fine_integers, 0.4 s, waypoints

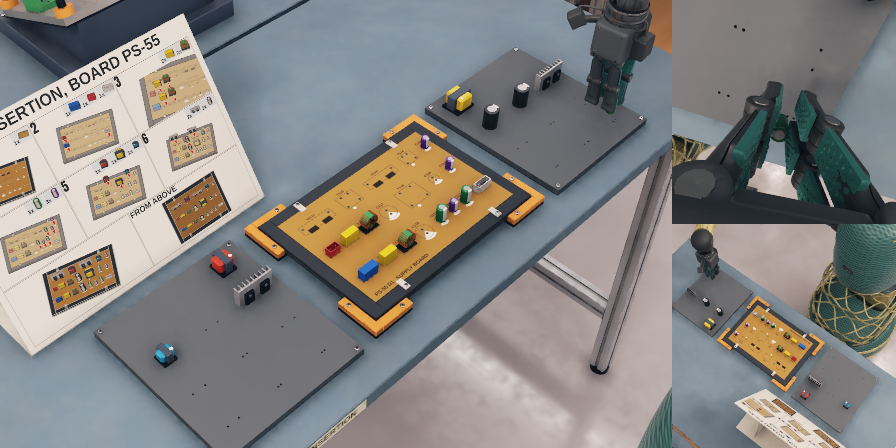R 643 -419 67, 0 0 -100, 17 -99 0, 14. Camera -68 724 1102, 53 -44 -72, -63 -77 0
64271,-41892,6671,-31274,-2640,1,1450

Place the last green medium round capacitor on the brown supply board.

66129,-32062,8034,-29947,-9496,46,0
